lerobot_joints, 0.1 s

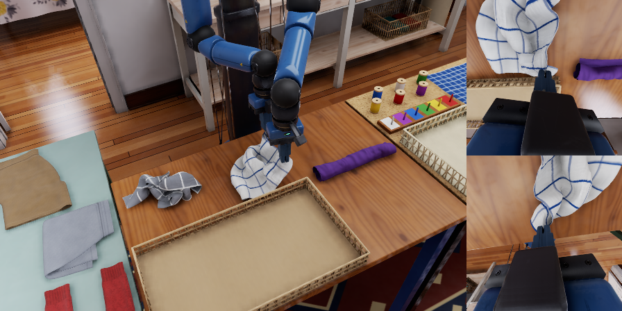R joints -16 -7 109 -1 -101 14, 373 -134 99, 3 0 -100, 3 -100 1, 2. L joints -39 46 31 0 -76 -154, 527 -153 99, 2 0 -100, 23 97 0, 2. Torso joints 787. Base. Camera 1200 -554 872, -67 24 -70, 40 91 -7
{"right_j1.pos": -15.6, "right_j2.pos": -7.2, "right_j3.pos": 109.0, "right_j4.pos": -0.6, "right_j5.pos": -100.8, "right_j6.pos": 13.7, "right_grip.pos": 2, "left_j1.pos": -39.0, "left_j2.pos": 45.6, "left_j3.pos": 30.8, "left_j4.pos": -0.2, "left_j5.pos": -75.7, "left_j6.pos": -154.5, "left_grip.pos": 2, "t1.pos": 787.3, "forward.pos": 0.0, "left.pos": 0.0, "turn_left.pos": 0.0}

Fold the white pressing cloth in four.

{"right_j1.pos": -15.5, "right_j2.pos": -7.3, "right_j3.pos": 107.3, "right_j4.pos": -0.6, "right_j5.pos": -99.1, "right_j6.pos": 13.6, "right_grip.pos": 0, "left_j1.pos": -39.0, "left_j2.pos": 47.2, "left_j3.pos": 26.1, "left_j4.pos": -0.2, "left_j5.pos": -72.5, "left_j6.pos": -154.5, "left_grip.pos": 0, "t1.pos": 806.9, "forward.pos": 0.0, "left.pos": -0.1, "turn_left.pos": 0.0}
